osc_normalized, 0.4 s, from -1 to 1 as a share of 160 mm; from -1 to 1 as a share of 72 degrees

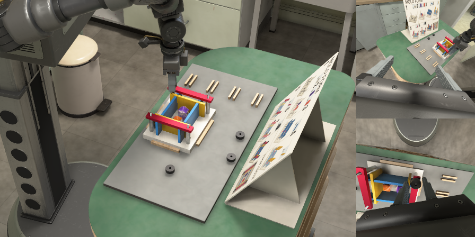R 415 -5 105, 0 0 -100, -23 97 0, 34. L 511 370 295, 43 -68 -59, -85 -53 0, 110. Base. Camera 821 -1314 1246, -21 70 -68, 96 28 -1

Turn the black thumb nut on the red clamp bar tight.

[0.002, 0.002, -0.001, 0.000, 0.000, 0.002, 1.00, 0.000, 0.000, 0.000, 0.000, 0.000, 0.000, -1.00, 0.000, 0.000, 0.000]
